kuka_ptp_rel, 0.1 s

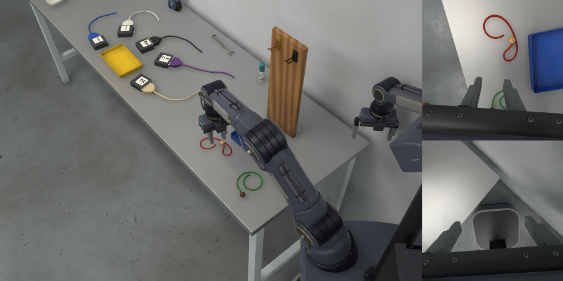R joints -36 36 -4 87 -16 69 40, 446 4 925, 0 0 -100, 0 -100 0, 110. L joints 42 16 6 77 -18 75 -3, 381 542 943, 0 0 -100, 51 -86 0, 37. Torso joints 415. Camera -623 374 2167, 62 12 -77, 12 -99 -5

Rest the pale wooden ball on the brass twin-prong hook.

L: PTP_REL {A1 -1.80, A2 2.95, A3 -0.47, A4 -1.62, A5 -0.71, A6 -0.86, A7 4.87}
